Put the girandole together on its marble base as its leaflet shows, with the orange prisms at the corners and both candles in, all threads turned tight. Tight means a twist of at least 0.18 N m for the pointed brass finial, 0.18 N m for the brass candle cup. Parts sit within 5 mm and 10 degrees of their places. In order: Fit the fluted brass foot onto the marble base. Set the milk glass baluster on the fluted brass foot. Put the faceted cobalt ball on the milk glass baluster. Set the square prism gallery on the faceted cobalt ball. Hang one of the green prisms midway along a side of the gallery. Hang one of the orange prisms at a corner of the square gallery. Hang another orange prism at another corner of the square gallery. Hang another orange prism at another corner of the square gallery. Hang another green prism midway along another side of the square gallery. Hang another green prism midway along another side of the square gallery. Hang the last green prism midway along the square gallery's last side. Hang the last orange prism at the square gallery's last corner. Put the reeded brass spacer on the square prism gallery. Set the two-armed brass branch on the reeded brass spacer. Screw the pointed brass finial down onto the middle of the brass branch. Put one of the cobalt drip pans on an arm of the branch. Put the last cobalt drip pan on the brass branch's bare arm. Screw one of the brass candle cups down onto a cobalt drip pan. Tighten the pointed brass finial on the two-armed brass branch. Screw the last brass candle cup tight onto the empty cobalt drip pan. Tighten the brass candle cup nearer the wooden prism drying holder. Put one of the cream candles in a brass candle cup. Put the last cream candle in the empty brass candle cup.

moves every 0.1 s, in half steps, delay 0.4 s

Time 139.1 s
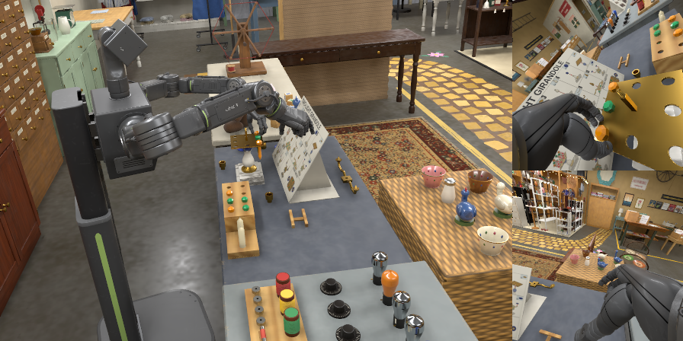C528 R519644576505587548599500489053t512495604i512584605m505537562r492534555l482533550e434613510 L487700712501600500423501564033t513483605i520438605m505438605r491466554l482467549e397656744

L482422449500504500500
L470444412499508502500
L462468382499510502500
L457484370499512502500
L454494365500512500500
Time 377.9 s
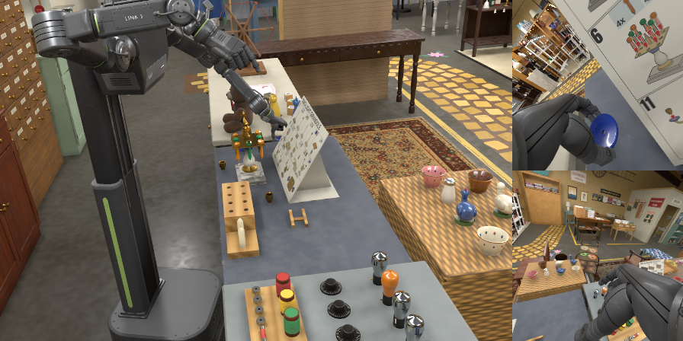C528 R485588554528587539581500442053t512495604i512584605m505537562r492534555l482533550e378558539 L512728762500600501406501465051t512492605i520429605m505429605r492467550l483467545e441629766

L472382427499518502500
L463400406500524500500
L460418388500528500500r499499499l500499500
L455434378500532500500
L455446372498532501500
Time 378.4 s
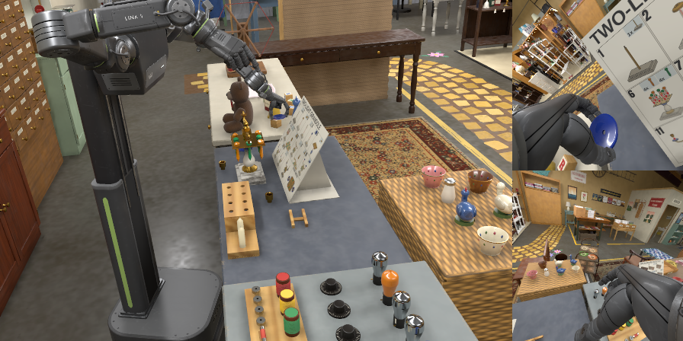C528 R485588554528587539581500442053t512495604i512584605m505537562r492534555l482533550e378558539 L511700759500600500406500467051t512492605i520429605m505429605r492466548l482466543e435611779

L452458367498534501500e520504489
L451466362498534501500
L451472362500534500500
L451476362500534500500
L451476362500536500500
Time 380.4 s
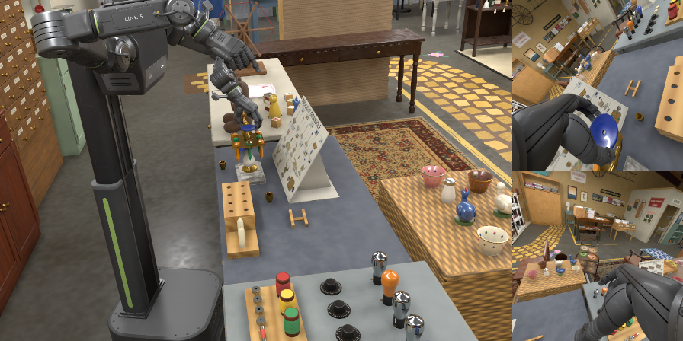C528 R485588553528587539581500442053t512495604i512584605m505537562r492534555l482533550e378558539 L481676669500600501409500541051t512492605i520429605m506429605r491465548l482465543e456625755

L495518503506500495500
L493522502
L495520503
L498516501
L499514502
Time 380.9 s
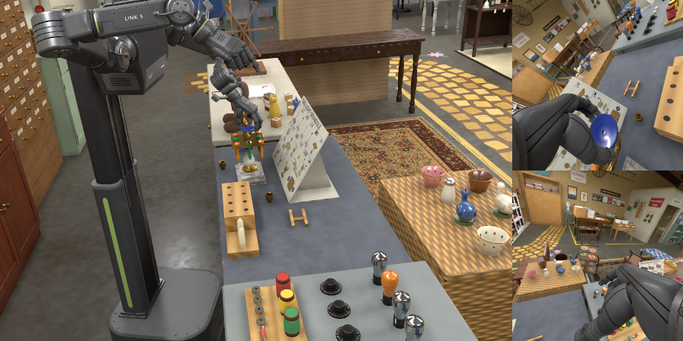C528 R485588553528587539581500442053t512495604i512584605m505537562r492534555l482533550e378558539 L481678669500600501409500542051t512492605i520429605m506429605r491465548l482465543e456625755

hold
hold
L498502501
hold
hold
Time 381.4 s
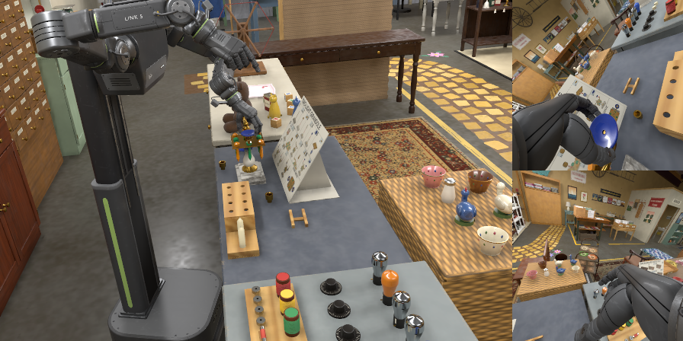C528 R485588554528587539581500442053t512495604i512584605m505537562r492534555l482533550e378558539 L480681669502600502409501542051t512492605i520429605m506429605r491465548l482465543e455627754

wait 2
L497498503502500501500
L497502503
L498508501
L499510502
L499508502
hold
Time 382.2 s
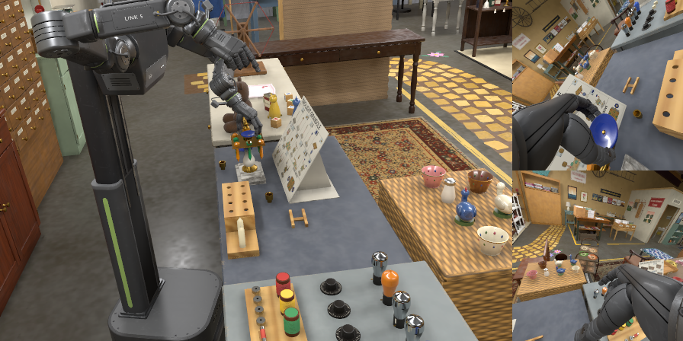C528 R485588554528587539581500442053t512495604i512584605m505537562r492534555l482533550e378558539 L480682669502600503409500542051t512492605i520429605m506429605r491465548l482465543e455627754

hold
hold
hold
Lt501492499i500504500m500504499
L498500501t500499500i500501500m500501500
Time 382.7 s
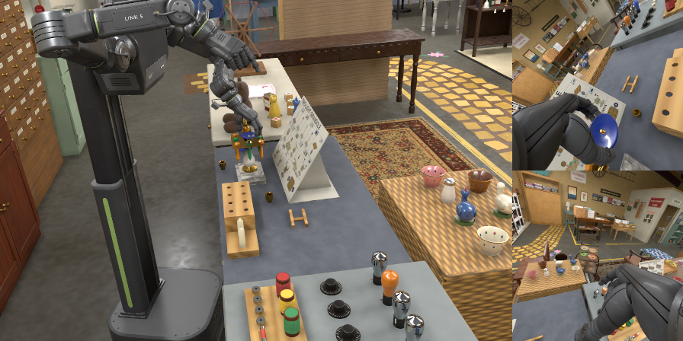C528 R485588554528587539581500442053t512495604i512584605m505537562r492534555l482533550e378558539 L480684669501600503409500542051t512492605i520429605m506429605r491465548l482465543e455628753

Lt500501500i500499500m500499500
Lt500501500i500498500m500498500
Lt500501500i500497500m500497500
Lt500502500i500497500m500497500
Lt500507500i500493500m500493500r500501503l500501501
Ll500502504
Lm500496500
Lr500500505
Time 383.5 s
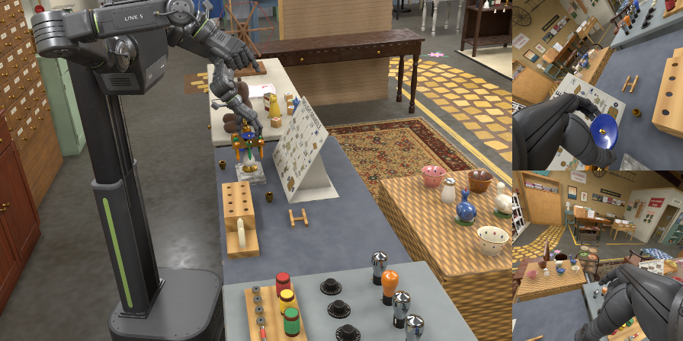C528 R485588554528587539581500442053t512495604i512584605m505537562r492534555l482533550e378558539 L480684669501600503409500542055t512495604i520427605m506427605r491465548l482465543e455628753

Lr500500504
Lt501500500l501500501
L499488504r500500502l501500501
L498468506l500500501
L496460528498498499500l500500501e498472527
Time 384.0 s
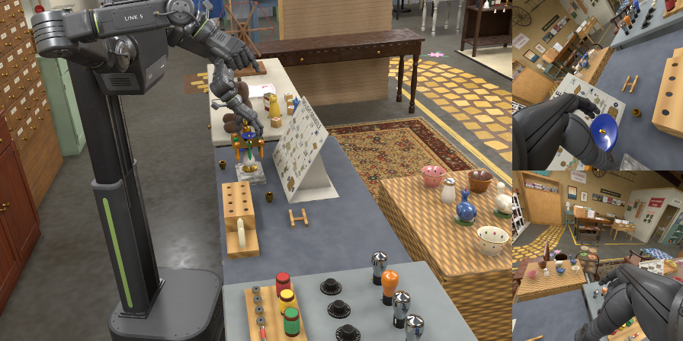C528 R485588553528587539581500442053t512495604i512584605m505537562r492534555l482533550e378558539 L480684669501600503409500542069t512501604i520420605m506420605r491466551l482467547e455628753

L492468562498494499500l500500502e479460556
L487484598498492499500
L484500625499490502500
L482510637499490502500
L483516643499488502500
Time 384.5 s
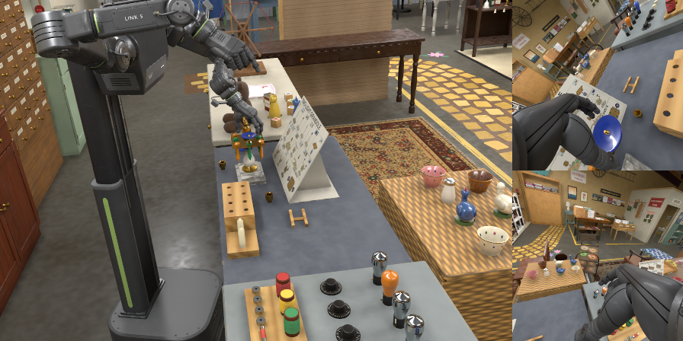C528 R485588553528587539581500442053t512495604i512584605m505537562r492534555l482533550e378558539 L480681670501600503409500542069t513501604i520420605m506420605r492466555l482467548e455626755

L483518641500488500500
L483518643500488500500
L481518640500490500500
L481516642499490502500
L481518642498490501500
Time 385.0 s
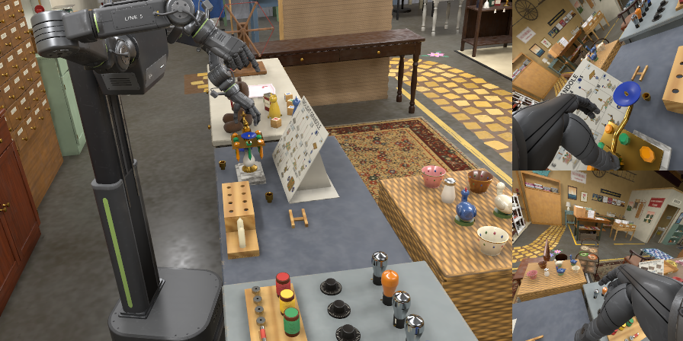C528 R485588554528587539581500442053t512495604i512584605m505537562r492534555l482533550e378558539 L478680693501600502407500536069t513501604i520420605m506420605r492466555l482467550e442616773

L483518643498488499500
L481522640500488500500
L481528640500488500500
L484542633499490502500
L484560625499490502500
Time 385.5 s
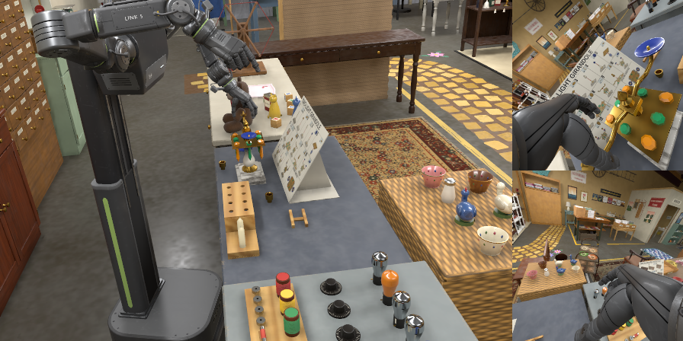C528 R485588554528587539581500442053t512495604i512584605m505537562r492534555l482533550e378558539 L474684721500600501404500529069t513501604i520420605m506420605r492466555l482467550e425600785

L485582608499492502500
L485602592500492500500
L487618571
L488628553500496500500
L491630537e550594471
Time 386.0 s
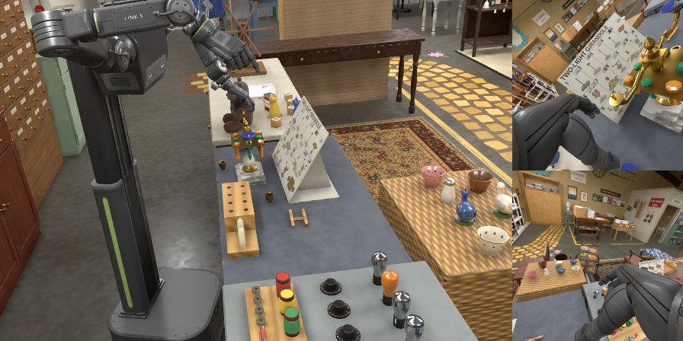C528 R485588554528587539581500442053t512495604i512584605m505537562r492534555l482533550e378558539 L471691748500600500402500521069t513501604i520420605m506420605r492466555l482467550e416590788

L493624523
L497606512
L497584503
L498558499
L498532499
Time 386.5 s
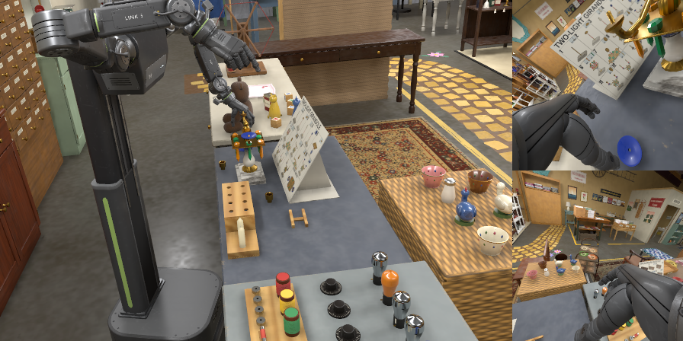C528 R485588554528587539581500442053t512495604i512584605m505537562r492534555l482533550e378558539 L469714762500600499402500518069t513501604i520420605m506420605r492466555l482467550e422602786

hold
hold
hold
hold
L498520499500498500500
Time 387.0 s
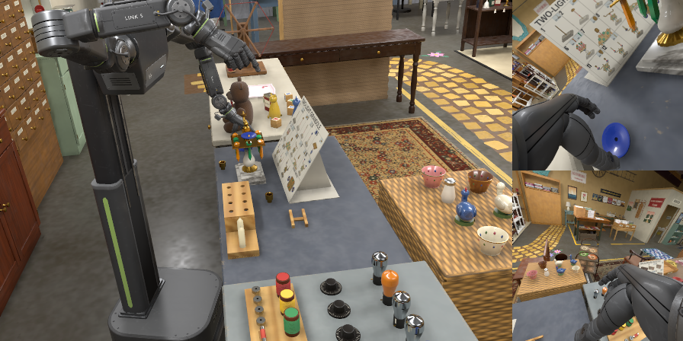C528 R485588554528587539581500442053t512495604i512584605m505537562r492534555l482533550e378558539 L469730764500600499402500518069t513501604i520420605m506420605r492466555l482467550e427616780

L498540499
L498554499
L498552499
L496536499
hold
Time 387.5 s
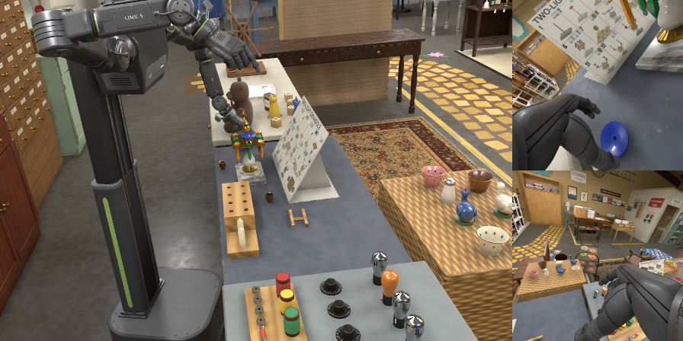C528 R485588554528587539581500442053t512495604i512584605m505537562r492534555l482533550e378558539 L469732764500600500401500517069t513501604i520420605m506420605r492466555l482467550e428617780

hold
L498502499
hold
hold
Lt500497500i500503500m500503500
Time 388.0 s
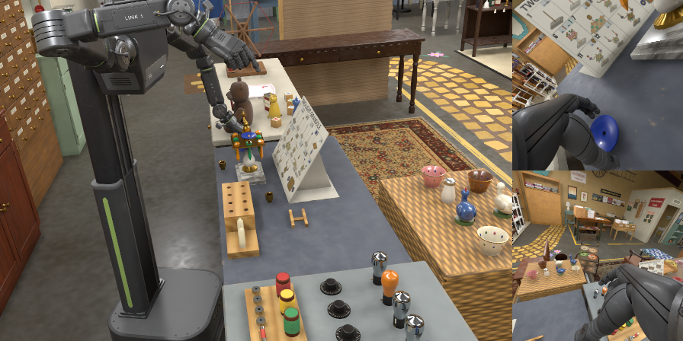C528 R485588554528587539581500442053t512495604i512584605m505537562r492534555l482533550e378558539 L469740764500600499401500517069t513501604i520420605m506420605r492466555l482467550e429625775

Lt500494500i500506500m500505500
Lm500505500
Lt500495500i500506500m500505500
Lt500495500i500506500m500505500
Lt500495500i500505500m500505500
Lt499500500i500501500m500505500
Lt500496500i500502500m500501500
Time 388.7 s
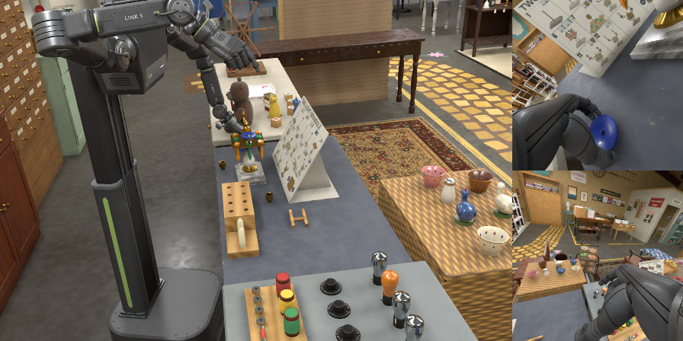C528 R485588554528587539581500442053t512495604i512584605m505537562r492534555l482533550e378558539 L469740763500600500401500517060t513497604i520425605m506424605r492466555l482467550e429625775

Lt500490500i499504500m500503499r500500498l500500499
Lt501483499i499507500m500505499l501500498
L498496501t501483499i499508500m500507499r500500497
L498480501i499509500m500508499l501499498
L498460499m500509499r500500498l501500498
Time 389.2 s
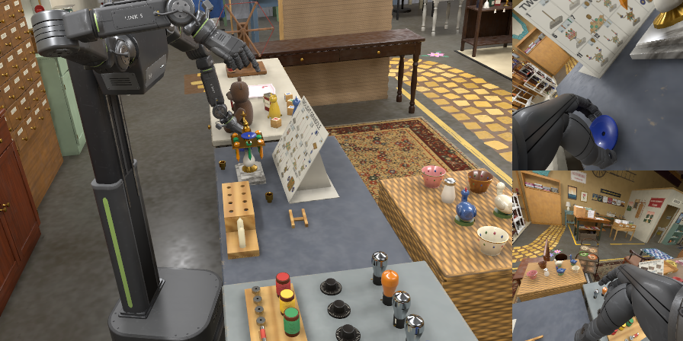C528 R485588554528587539581500442053t512495604i512584605m505537562r492534555l482533550e378558539 L469740763500600500401500517054t513495604i520429605m506429605r492466555l482467550e429625775

L498436499r500500498l500500498
L498422499r500500498l500500498
L500424500
L500438500t501484498m500508499r500500498l500500498
L498460499
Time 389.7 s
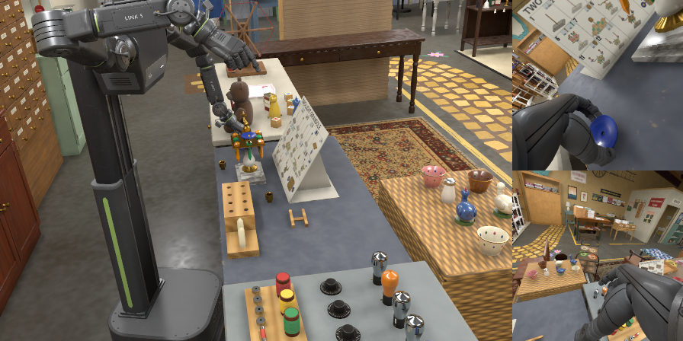C528 R485588554528587539581500442053t512495604i512584605m505537562r492534555l482533550e378558539 L469737764500600500401500517051t513493605i520430606m505429605r492466552l483467547e428623776

L498478499500500500500
Lr500499498l500499499
hold
hold
hold
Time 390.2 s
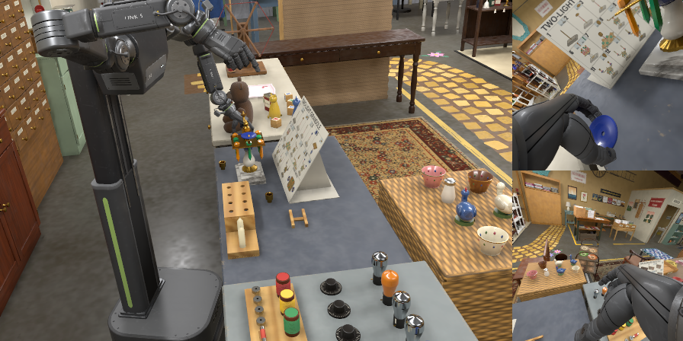C528 R485588554528587539581500442053t512495604i512584605m505537562r492534555l482533550e378558539 L469725764500600500401500517051t513493604i520430606m505429605r492467549l482467544e425612782

B500499500
B502494504
B506483511
B510470520
B513459527
B516451532
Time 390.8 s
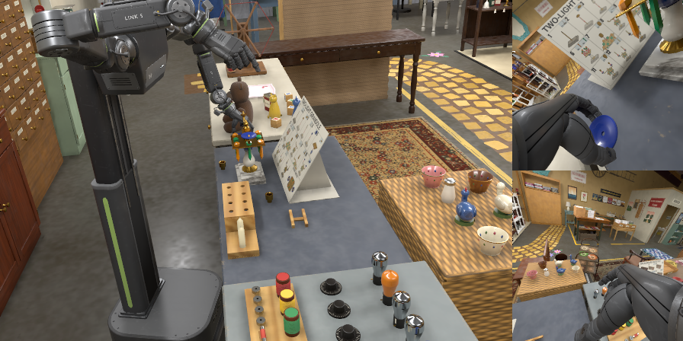C528 R485588554528587539581500442053t512495604i512584605m505537562r492534555l482533550e378558538 L469724764500600500401500516051t513493604i520430606m505429605r492466548l482466543e425611783

B519445535
B520442538
B520442539
B520445537
B518449533
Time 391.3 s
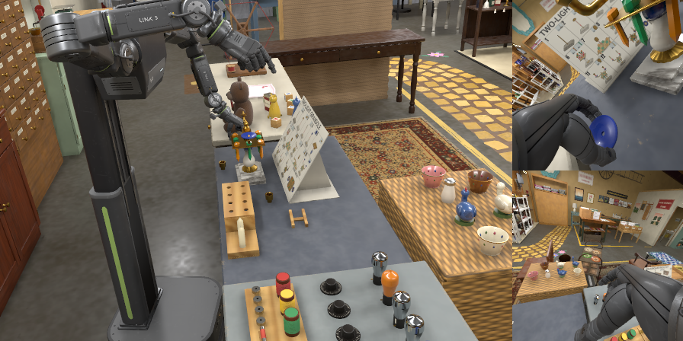C528 R494588547526588541585500447053t512495604i512584605m505537562r492534555l482533550e391558521 L464724755500600500400500510051t513493604i520430606m505429605r492466548l482466543e419611768

B515457528
B511467522
B507478515
B503490507
hold
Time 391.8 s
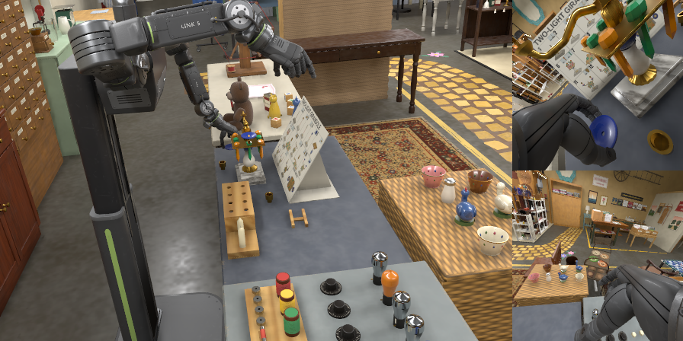C528 R518588531519587545592500461053t512495604i512584605m505537562r492534555l482533550e417557493 L457724732500600500400500495051t513493604i520430606m505429605r492466548l482466543e410611742

hold
hold
hold
hold
hold
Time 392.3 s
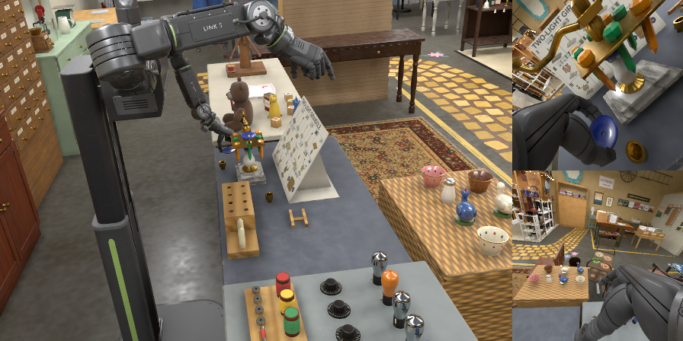C528 R526588527517587546594500465053t512495604i512584605m505537562r492534555l482533550e427557485 L455724725500600500401500490051t513493604i520430606m505429605r492466548l482466543e408611732

hold
hold
hold
hold
hold
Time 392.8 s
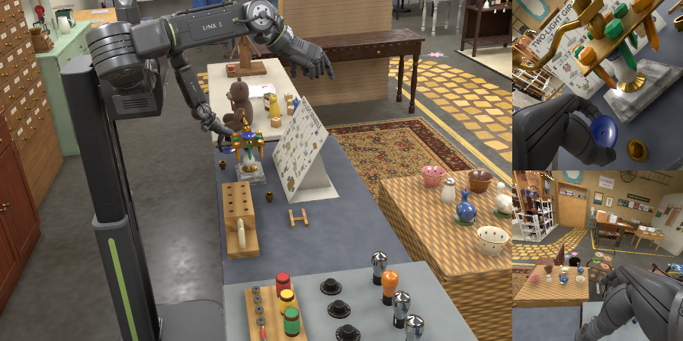C528 R526588527517587545594500465053t512495604i512584605m505537562r492534555l482533550e427558485 L455724725500600500401500490051t513493604i520430606m505429605r492466548l482466543e408611733

hold
L498476499
L498452499
L496418499
L496392499
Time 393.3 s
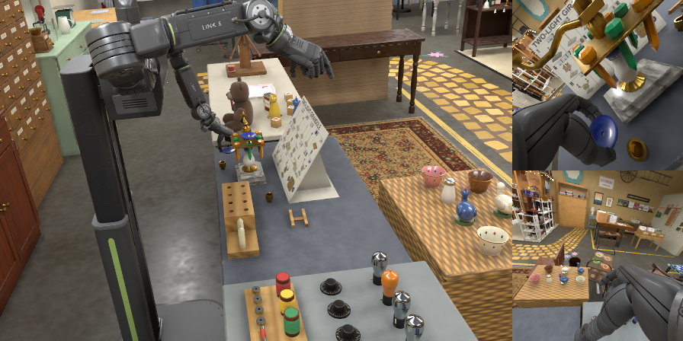C528 R526588528517587545594500465053t512495604i512584605m505537562r492534555l482533550e427558485 L455724726500600500401500490051t513493604i520430606m505429605r492466548l482466543e408611732

L498372499
L501360498
L506356500498498499500
L518356503
L537362509i500508499m499508499r500499499l500499499
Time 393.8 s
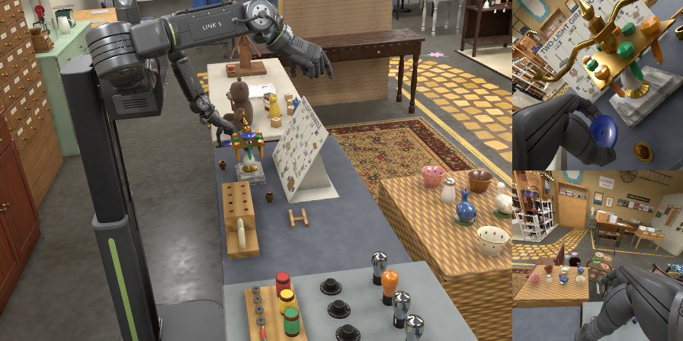C528 R526588528517587545594500465053t512495604i512584605m505537562r492534555l482533550e427558485 L455714726500600500401500490051t513493604i520430606m505429605r492466548l482466543e404602735

L558376515498502499500
L581404522500504500500
L593436525
L576478518
L551510511499502498500
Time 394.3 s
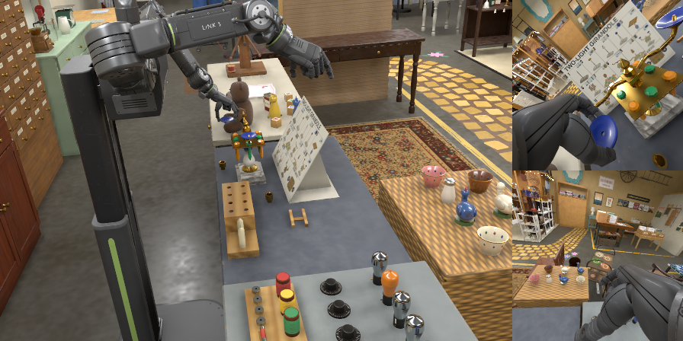C528 R526588527517587545594500465053t512495604i512584605m505537562r492534555l482533550e427558485 L456689726500600500401500488051t513493604i520430606m505429605r492466548l482466543e393581734

L524518505
hold
L500504500
hold
hold
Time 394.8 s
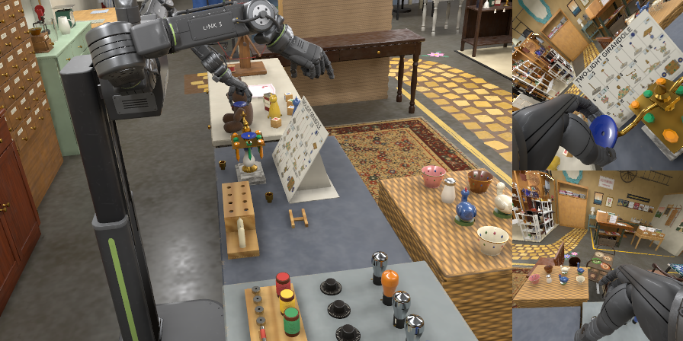C528 R526588527517588545594500465053t512495604i512584605m505537562r492534555l482533550e427557485 L472675731499600500400499490051t513493604i521430605m505429605r492465547l482465542e401574734

hold
L501508498
L501518496
L501522496
L501520498
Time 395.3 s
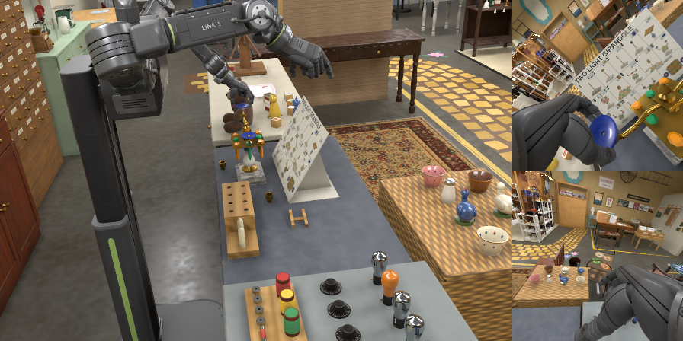C528 R526588527517587545594500465053t512495604i512584605m505537562r492534555l482533550e427558485 L473677731500600500400500490051t513493604i521430605m505429605r492465547l482465542e402577735

L498516499
L498514499
L498510499
hold
hold
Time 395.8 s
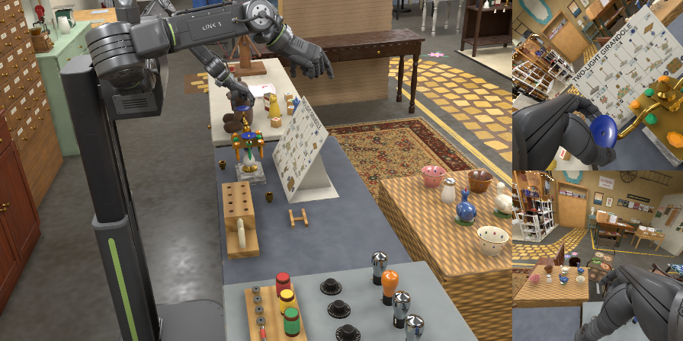C528 R526588527517587545594500465053t512495604i512584605m505537562r492534555l482533550e427558485 L474680731500600500400500490051t513493604i521430605m505429605r492465547l482465542e402580735

hold
hold
hold
hold
L496498499
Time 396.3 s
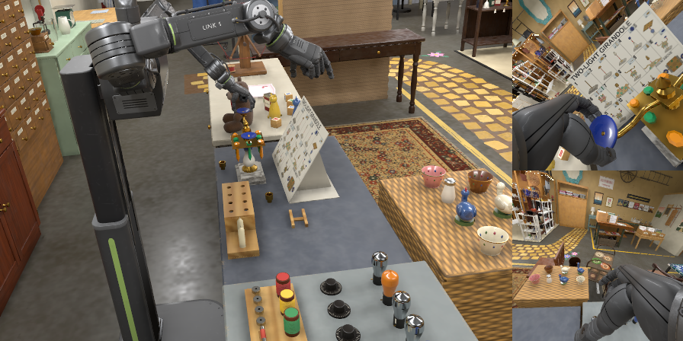C528 R526588527517587545594500465053t512495604i512584605m505537562r492534555l482533550e427558485 L474682731500600500400500490051t513493604i521430605m505429605r492465547l482465542e402582735

hold
hold
Li498508499m501507499r499499500
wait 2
L496506499
L496510499
L498510499
L498506499
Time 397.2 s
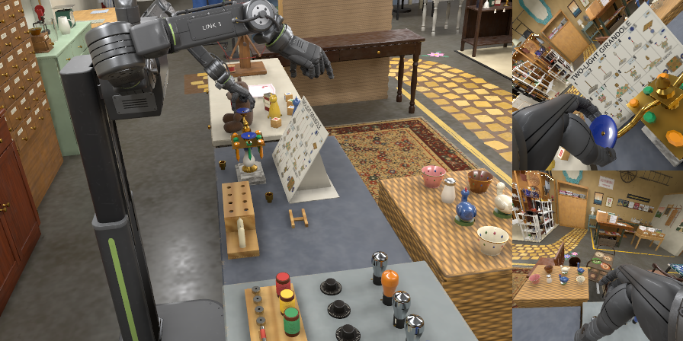C528 R526588527517587545594500465053t512495604i512584605m505537562r492534555l482533550e427558485 L474682731500600500400500490051t513493604i520430605m505429605r491464547l482465542e402582735

hold
hold
hold
hold
Lt500488499i499506500m500506499
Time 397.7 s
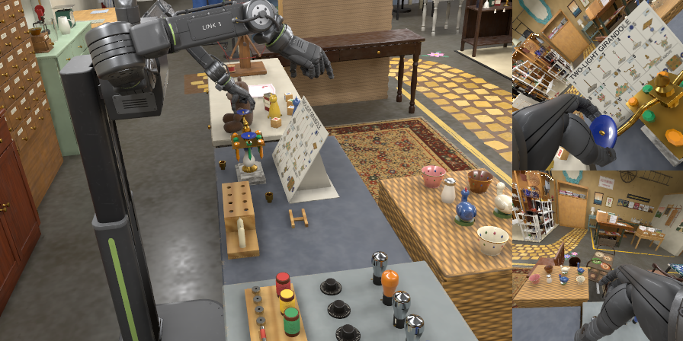C528 R526588527517587545594500465053t512495604i512584605m505537562r492534555l482533550e427558485 L474684731500600500400500490051t513493604i520430605m505429605r491464547l481465542e402584735

Lt500496500i500502500m500502500
Lt500501500i500499500m500499500
Lt500501500i500499500m500499500
Lt500501500i500498500m500498500
Lt500502500i500498500m500497500
Lt500505500i500494500m500494500r500501501l500500501
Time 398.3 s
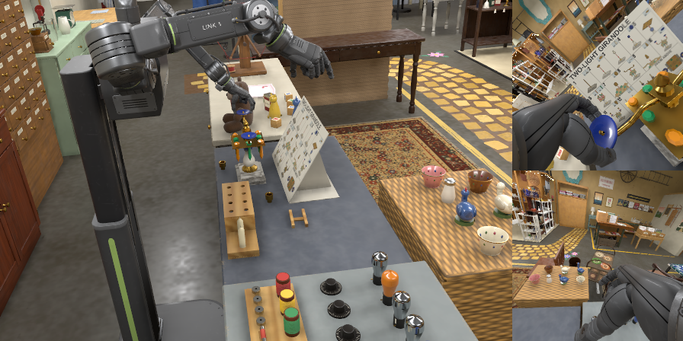C528 R526588527517587545594500465053t512495604i512584605m505537562r492534555l482533550e427558485 L474684731500600500400500490052t513494604i520429605m505428605r491464547l481465542e402584735

Lt500507500i500492500m500494500l501502502
Lt500505500i500494500r500501505l500501503
Lr500501504l501501505
Lm500499500l500501504
Lr501502503l500500503
L498494499
L498478499r500500502l501500501
